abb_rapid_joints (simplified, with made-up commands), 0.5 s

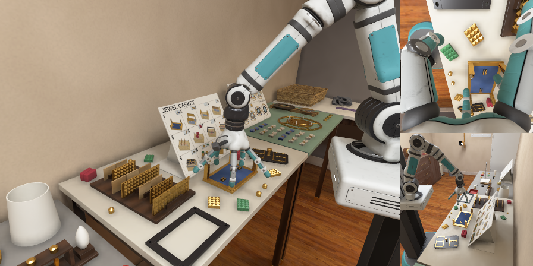R joints -15 16 126 0 38 85, 462 110 117, 0 0 -100, 34 -94 0, 132, tips 0 -74 147, 113 -37 129, 43 60 147, -43 60 147, -113 -37 129. Torso joints 665. Base. Camera 290 831 518, 35 -87 -35, -92 -38 5
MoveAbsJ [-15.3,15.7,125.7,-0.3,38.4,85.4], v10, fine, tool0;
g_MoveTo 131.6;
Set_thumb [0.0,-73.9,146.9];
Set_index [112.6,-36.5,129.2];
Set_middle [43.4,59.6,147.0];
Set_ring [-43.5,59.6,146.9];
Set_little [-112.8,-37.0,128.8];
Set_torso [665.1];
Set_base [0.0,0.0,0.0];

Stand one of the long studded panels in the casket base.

MoveAbsJ [-18.3,24.0,111.6,-0.1,44.2,64.1], v200, fine, tool0;
g_MoveTo 96.9;
Set_thumb [0.0,-61.0,146.9];
Set_index [112.5,-36.5,129.3];
Set_middle [30.7,42.4,146.9];
Set_ring [-31.3,42.5,146.9];
Set_little [-112.7,-37.1,128.8];
Set_base [-0.1,0.0,0.0];
